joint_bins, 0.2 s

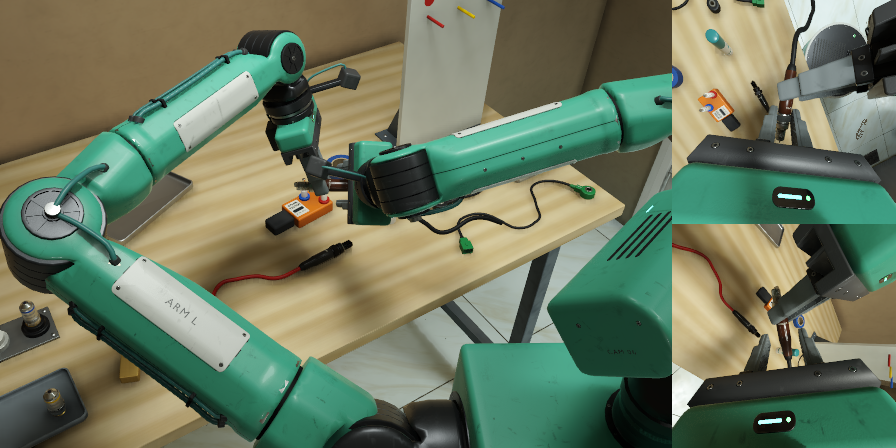R joints 124 -10 -97 95 -111 69 -161, 512 269 1016, 71 32 -63, 67 -3 74, 42. L joints -44 123 58 100 132 -88 -55, 527 305 1011, -11 -31 -95, -99 6 9, 20. Torso joints 456. Camera -272 295 1673, 73 -1 -68, -1 -100 0

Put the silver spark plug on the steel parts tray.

136 132 135 137 136 136 129 97 129 125 127 126 127 124 125 1 128
